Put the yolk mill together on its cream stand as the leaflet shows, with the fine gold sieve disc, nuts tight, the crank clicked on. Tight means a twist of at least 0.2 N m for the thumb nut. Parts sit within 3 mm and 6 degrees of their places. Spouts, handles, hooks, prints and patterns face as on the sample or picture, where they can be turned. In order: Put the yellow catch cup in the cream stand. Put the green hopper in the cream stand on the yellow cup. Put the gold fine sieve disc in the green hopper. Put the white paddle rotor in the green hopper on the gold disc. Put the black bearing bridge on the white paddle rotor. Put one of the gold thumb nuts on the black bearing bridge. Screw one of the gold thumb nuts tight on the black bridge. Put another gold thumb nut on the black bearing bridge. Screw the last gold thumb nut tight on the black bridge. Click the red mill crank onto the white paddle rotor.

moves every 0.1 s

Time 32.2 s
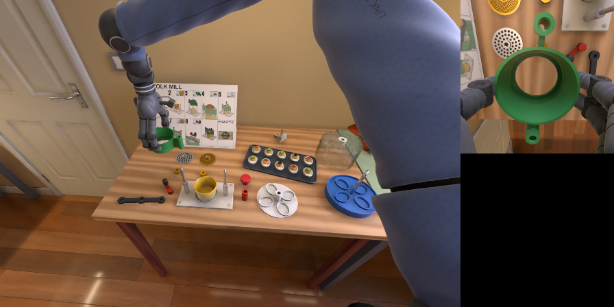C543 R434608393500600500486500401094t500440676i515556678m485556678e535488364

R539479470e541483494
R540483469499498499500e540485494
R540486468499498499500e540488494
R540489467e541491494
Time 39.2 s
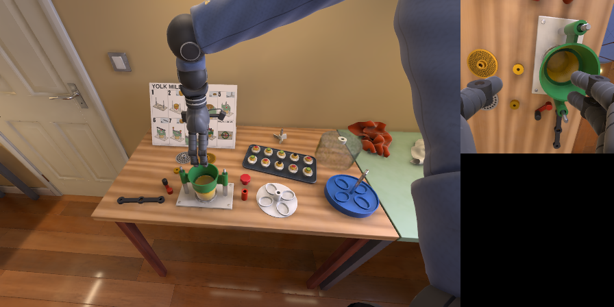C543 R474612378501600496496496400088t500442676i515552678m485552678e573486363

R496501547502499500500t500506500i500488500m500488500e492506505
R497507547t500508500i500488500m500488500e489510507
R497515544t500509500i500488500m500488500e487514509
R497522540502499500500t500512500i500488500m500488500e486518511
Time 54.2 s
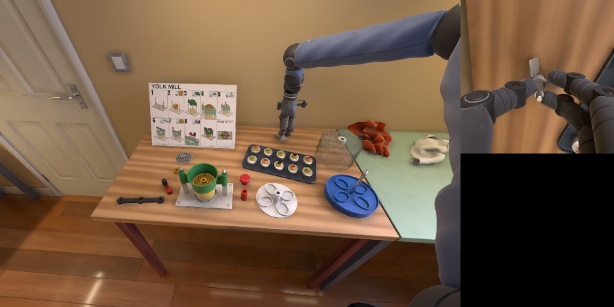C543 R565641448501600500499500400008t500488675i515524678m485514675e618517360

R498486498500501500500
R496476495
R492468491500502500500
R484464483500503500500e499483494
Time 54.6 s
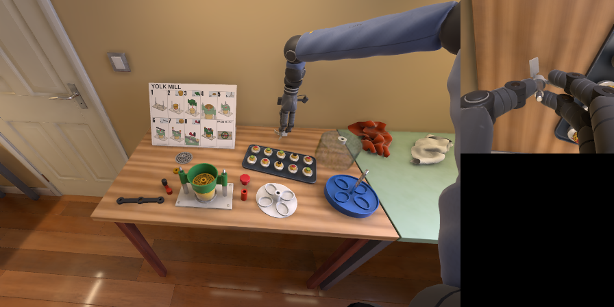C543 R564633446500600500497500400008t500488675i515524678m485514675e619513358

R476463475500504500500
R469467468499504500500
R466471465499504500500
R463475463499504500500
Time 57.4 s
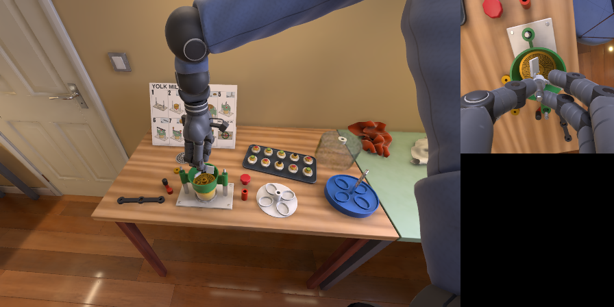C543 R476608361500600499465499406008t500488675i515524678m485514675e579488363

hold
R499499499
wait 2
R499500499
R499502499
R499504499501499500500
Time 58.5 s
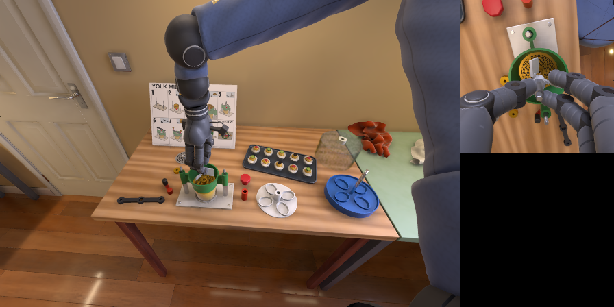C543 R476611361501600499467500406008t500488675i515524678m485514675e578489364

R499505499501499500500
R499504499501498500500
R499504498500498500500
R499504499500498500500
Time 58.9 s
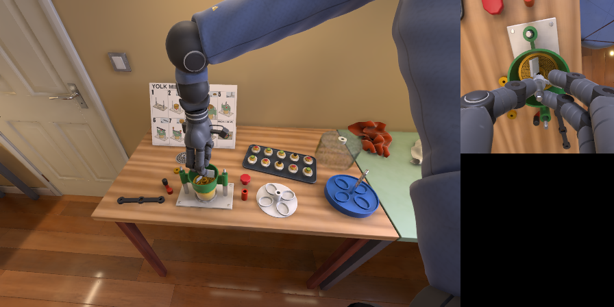C543 R476614361501600500469500405008t500488675i515524678m485514675e577491365

R499504499
R499504499500499499500
R498504499500498499500
R498504499
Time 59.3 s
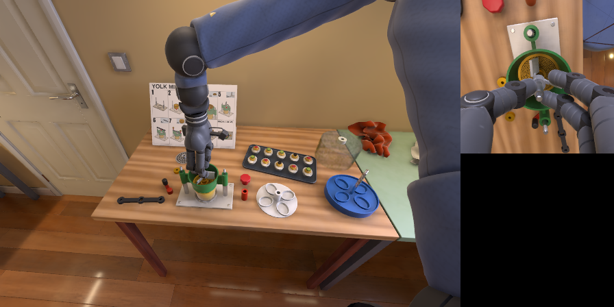C543 R476616361502600500472500404008t500488675i515524678m485514675e576492366

R499504498
R500505498e501502501
R500505499
R499504499
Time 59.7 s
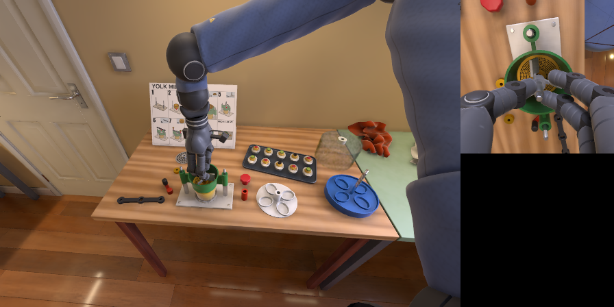C543 R476618361502600500472500404008t500488675i515524678m485514675e575493366

R499504499
R499504498
R499504498
R499503499
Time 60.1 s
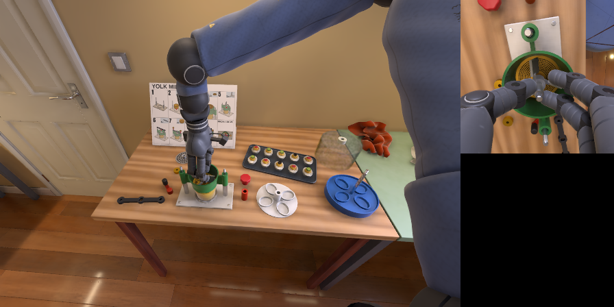C543 R476621361502600500472500404008t500488675i515524678m485514675e574494367

hold
R499499499
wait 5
R500499499t500504499m500495498
Rt500501500m500499500
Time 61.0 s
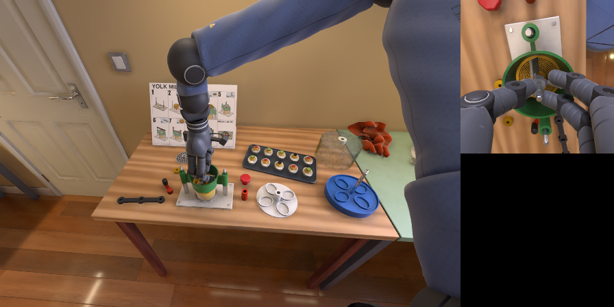C543 R476621361502600500472500404009t500488676i515524678m485514675e575494367

Rt500499500i500501500m500501500
Rt500497500i500503500m500502500
Rt500496500i500504500m500503500
Rt500493500i500506500m500506500
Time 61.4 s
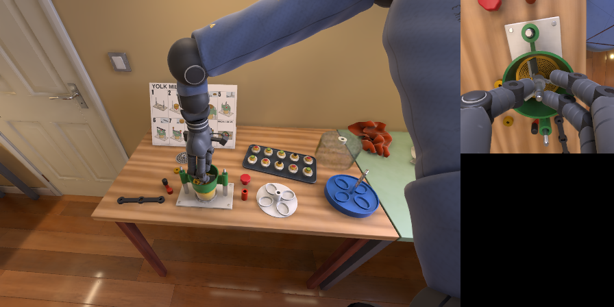C543 R476621361502600500472500404015t500484676i515527678m485517675e575494367

Rt500490500i500503500m500508501
Rt500491500i500499500m500506502
Rt500494501i500496500m500503502
hold
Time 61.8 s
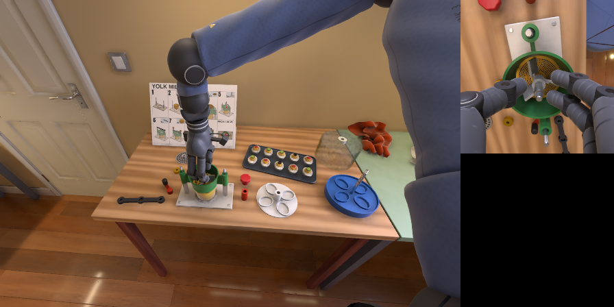C543 R476621361502600500472500404029t500474676i515527678m485524677e575494367

R499497499m500501501
R499490499
R499481498
R497474498500499500500
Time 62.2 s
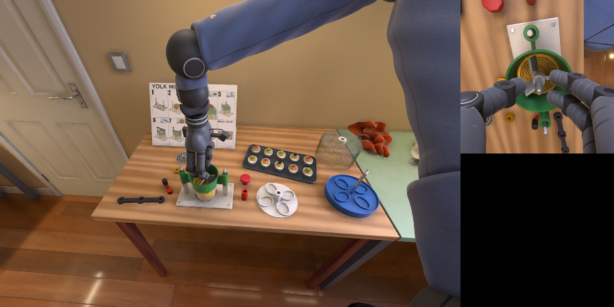C543 R476615361502600500472500404029t500473677i515525678m485525678e576492366

R492471498500498500500
R481472497500497500500e487483493
R468477495500496500500
R457484495500495500500
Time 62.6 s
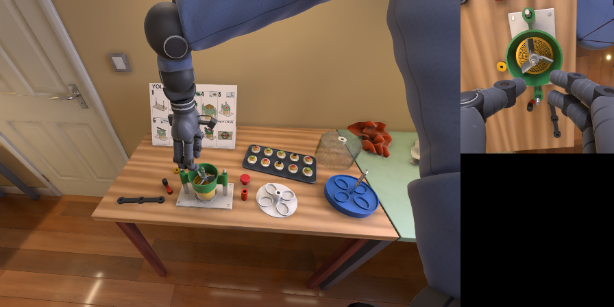C543 R466605360501600500477500403029t500473677i515525678m485525678e570485363

R451493494500494500500
R450503494500494500500e452502503
R452512494500494500500e452507504
R454519494500495501500e454514506
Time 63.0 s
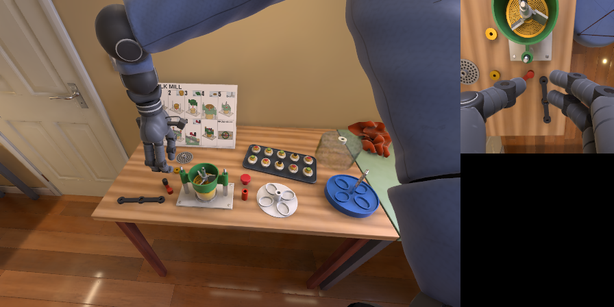C543 R446607359502600499486500401029t500473677i515525678m485525678e549485364

R456525494500495501500e456518507
R457528495501494501500
R459528495501494501500
R462526494500495501500
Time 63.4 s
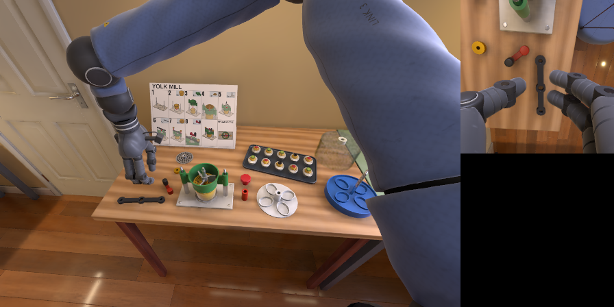C543 R428620357502600499494500400029t500473677i515525678m485525678e530493366

R467523495500496501500
R471520495501496501500
R475516496501496501500e477512499
R481513497e482510499
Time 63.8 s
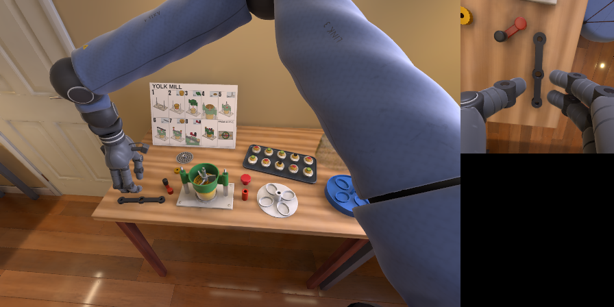C543 R417628356501600500499500400029t500473677i515525678m485525678e517499366

R486509498500498501500e488508500
R492504498
hold
hold
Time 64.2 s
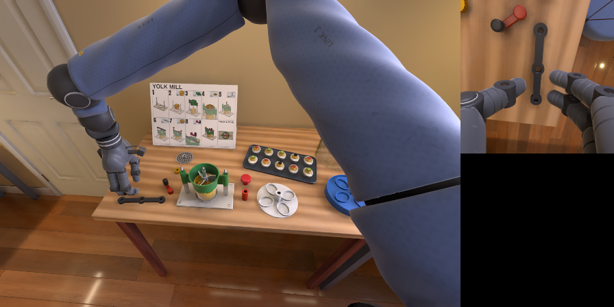C543 R414630356501600499501499400029t500473677i515525678m485525678e513501366

R500509499t500498500i500501500m500502500
R500521499500499500500t500497500i500503500m500504500
R500529499t500497500
R500531500501499501500m500502500
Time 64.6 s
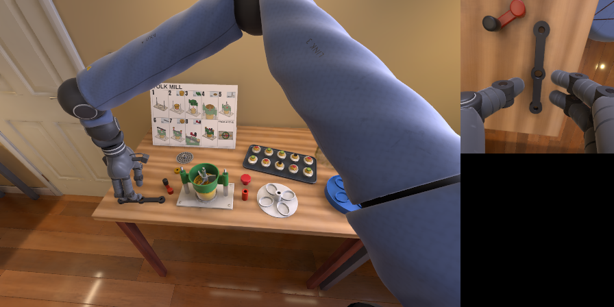C543 R414639356501600499502499400035t500471677i515528678m485528678e512506367

R500529499501499501500
R500524498e494516503
R499518498
R499513498
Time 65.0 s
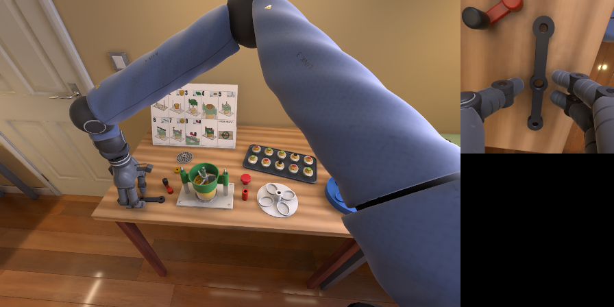C543 R414649356500600500503500400035t500470677i515528678m485528678e510513369

R500506499
hold
hold
hold
Rt500505500i500495500m500495500
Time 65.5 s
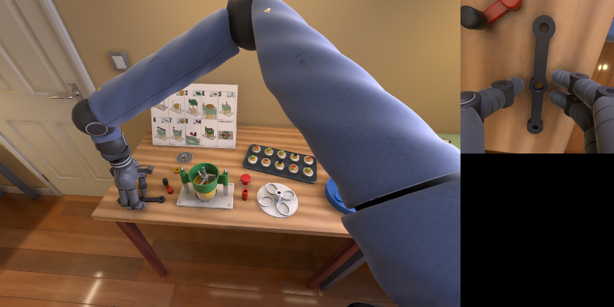C543 R414650356500600500503500400035t500470677i515528678m485528678e510514369

hold
Rt500505500i500495500m500495500
Rt500505500i500495500m500495500
Rt500505500i500495500m500495500
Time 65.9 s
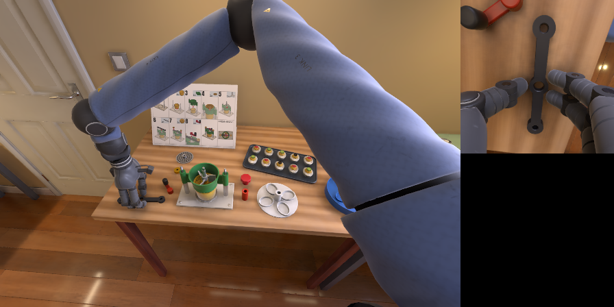C543 R414650356500600500503500400024t500476677i515522678m485523678e510514369

Rt500505500i500495500m500495500
Rt500505500i500495500m500495500
Rt500501500i500499500m500495500
Rt500503499i500498499m500498499
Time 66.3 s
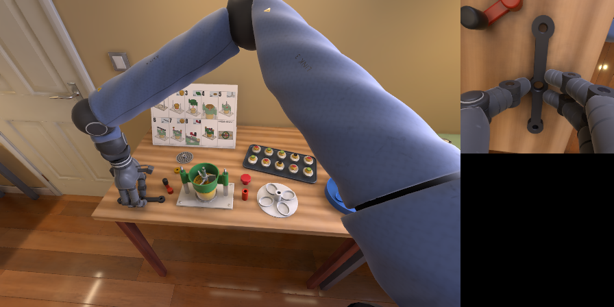C543 R414650356500600500503500400017t500479677i515519679m485519679e510514369

Rt500506497i500496498m500497498
R499497499
R499492499t500506498i500496499m500496499
R502484497m500495499
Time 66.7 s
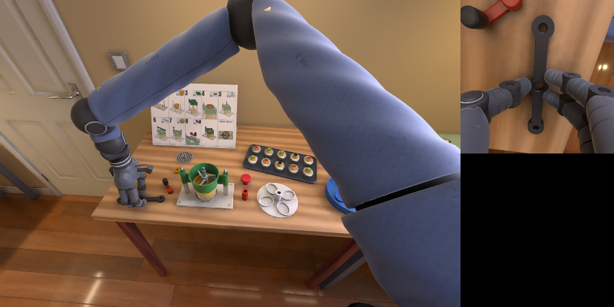C543 R414649356500600500503500400016t500480676i515519678m485519678e510513369

R507477493
R514471489500501500500
R521467485e521477498
R527464481499502499500
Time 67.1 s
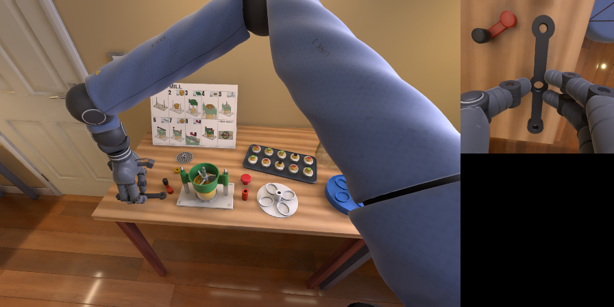C543 R420638352499600500502500400016t500480677i515519678m485519678e517505368

R532464479499502499500
R536466481
R539469483499502499500e538478498
R542471487499502499500e541479497
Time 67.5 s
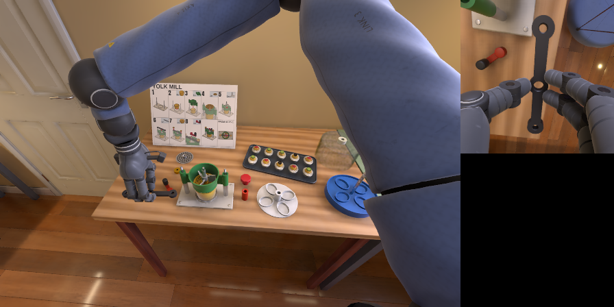C543 R434624344500600500499500400016t500480677i515519678m485519678e532495367

R545474492500502499500e546482497
R547477499499502499500e550487497
R547479506e552489496
R545482513499501499500e552493496
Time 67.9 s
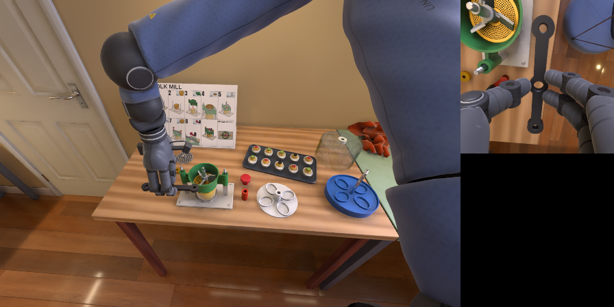C543 R454614343500600500497500400016t500480677i515519678m485519678e553488366

R540486518500502499500e546495495
R533489520e539497495
R526492520500501499500e531499496
R520495518500501499500e524501497
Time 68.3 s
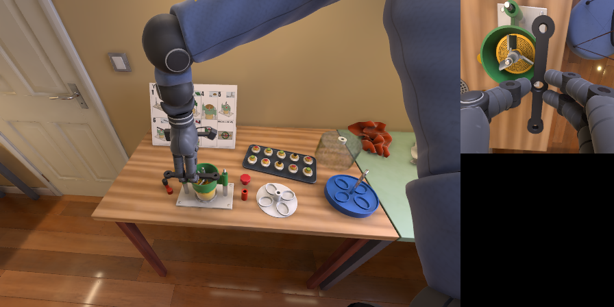C543 R469609351500600499495499400016t500480677i515519678m485519678e570486363

R516496516500501499500
R510497511
hold
hold
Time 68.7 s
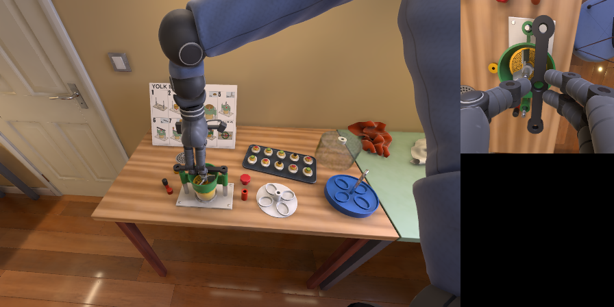C543 R474608356500600499494499400016t500480677i515519678m485519678e576486362

hold
hold
R500499499
R500500501
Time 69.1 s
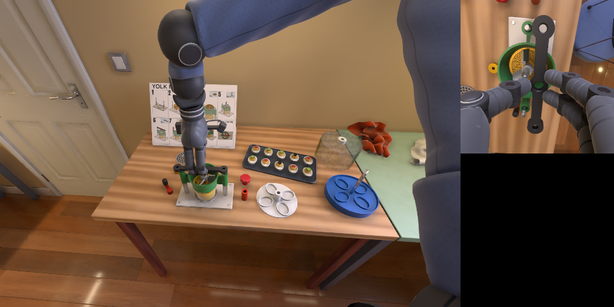C543 R474608356501600499494499400016t500480677i515519678m485519678e576486362

R500501503
R499501504500501500500
R499501504
R500501504
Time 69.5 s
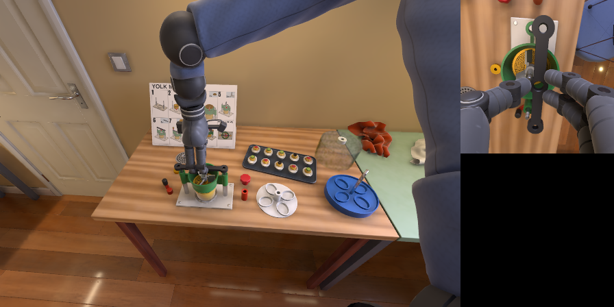C543 R474609358501600499493499400016t500480677i515519678m485519678e576487363

R500500504501500501500
R500500504
R500501504
R499502504
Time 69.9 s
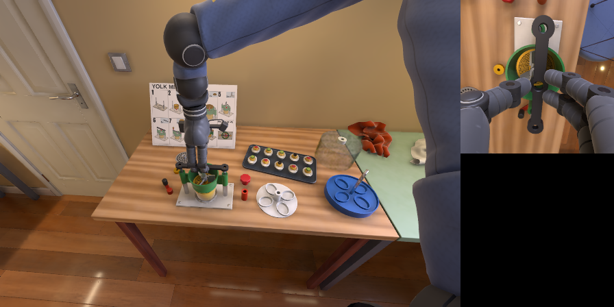C543 R475610360500600500493500400016t500480677i515519678m485519678e577488363

R499502503
R499503500
R499504499
R499505498
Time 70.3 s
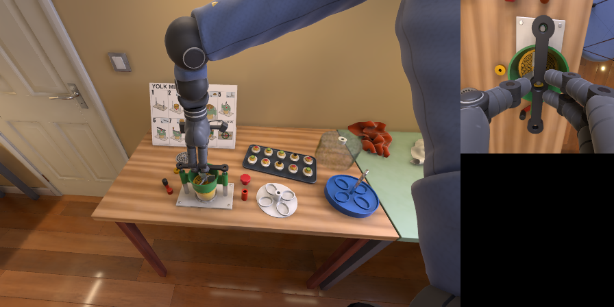C543 R475612361500600500493500400016t500480677i515519678m485519678e577489364

R499505499500501500500
R499504499
R499504499
R499504498
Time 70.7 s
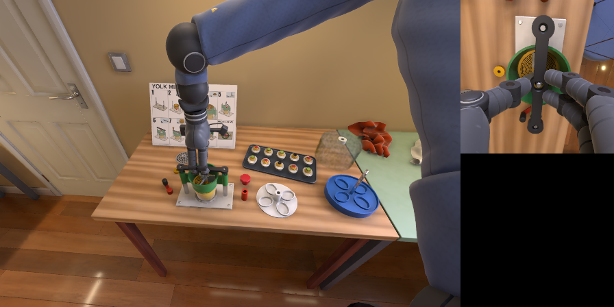C543 R475614361500600500492500400016t500480677i515519678m485519678e576491365

R500505498
R500504499
R499504499e500502501
R499505499
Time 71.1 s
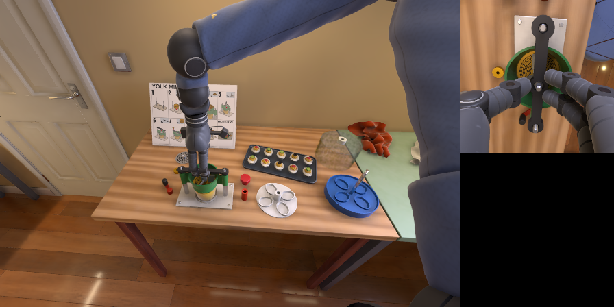C543 R475617361500600500492500400016t500480677i515519678m485519678e576492365

R499504499
R499502499
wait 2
Rt500503499i500498499m500498499
Rt500501500i500499500m500500501
Rt500498500i500502500m500502500
Rt500497500i500503500m500503500
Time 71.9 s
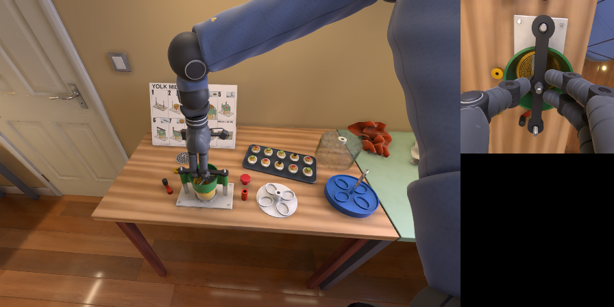C543 R475618362500600500492500400018t500479677i515520678m485520679e576492366

Rt500496500i500504500m500504500
Rt500494500i500506500m500507500
Rm500505500
hold
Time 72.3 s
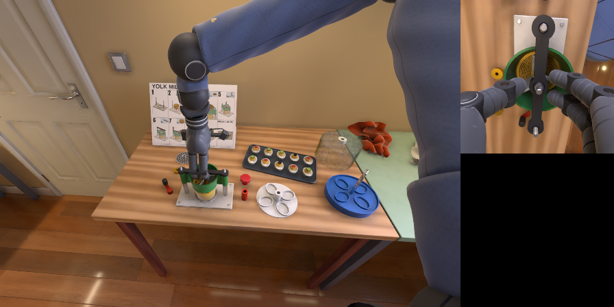C543 R475618361500600500492500400030t500473677i515525678m485526679e576493366

hold
hold
R499494498
R499487498
R498479500500499500500
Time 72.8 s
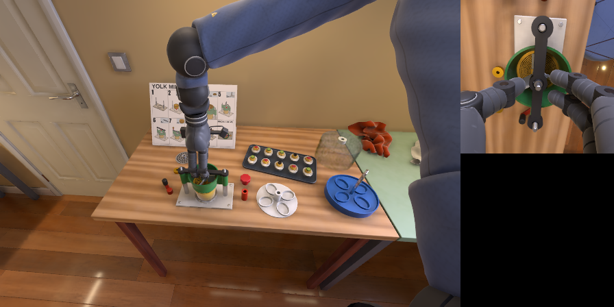C543 R475615361499600500492500400031t500472677i515526678m485526679e576491365

R496474502500497500500
R489474507500494500500
R480477515500491499500e484486495
R471485522500489499500e473489498
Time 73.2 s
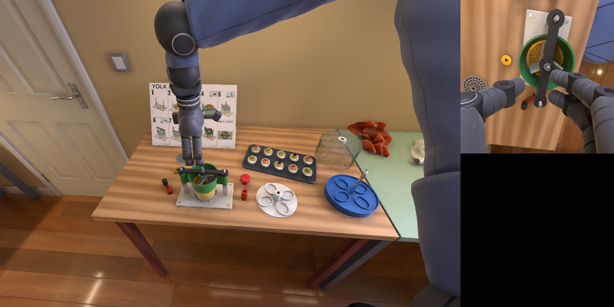C543 R469605367500600500503500400031t500472677i515526678m485526679e573485362

R466495526501488499500
R466508527501488500500
R467520527500487500500
R470530525500487500500
